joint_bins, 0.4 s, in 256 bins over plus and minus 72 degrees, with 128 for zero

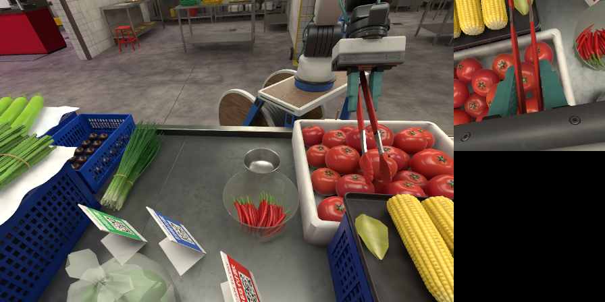R joints 49 7 118 8 19 -11, 635 -475 1048, 42 -41 -81, -71 -71 -1, 24. Camera 795 -908 1277, -64 42 -64, 60 80 -7

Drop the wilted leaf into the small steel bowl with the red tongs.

128 131 132 133 121 120 54
